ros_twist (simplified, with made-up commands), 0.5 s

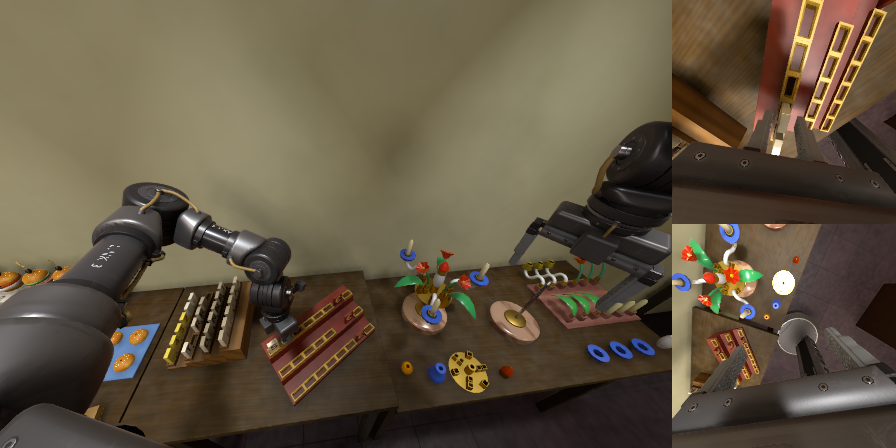R 450 -290 467, 0 0 -100, -59 -80 0, 110. L 397 229 134, 1 0 -100, -60 -80 0, 31. Camera 134 19 773, 76 17 -62, 22 -97 0

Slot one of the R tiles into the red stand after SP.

right_twist: {linear: {x: 0.000, y: 0.000, z: 0.000}, angular: {x: 0.00, y: 0.00, z: 0.00}}
right_gripper: {position: 0.110}
left_twist: {linear: {x: 0.009, y: 0.112, z: 0.079}, angular: {x: -0.01, y: 0.01, z: 0.24}}
left_gripper: {position: 0.031}
